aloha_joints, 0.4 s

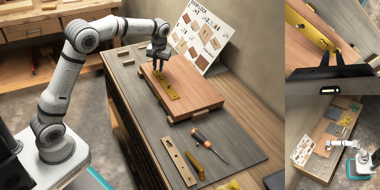R joints 10 28 82 0 70 148, 632 -97 121, 0 0 -100, -38 92 0, 20. Torso joints 368. Camera -129 -703 886, 52 49 -70, 68 -73 0
[0.169, 0.482, 1.436, -0.001, 1.224, 2.582, 0.18, 0.368]

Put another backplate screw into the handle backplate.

[0.328, 0.370, 1.536, -0.003, 1.229, 2.224, 0.18, 0.368]
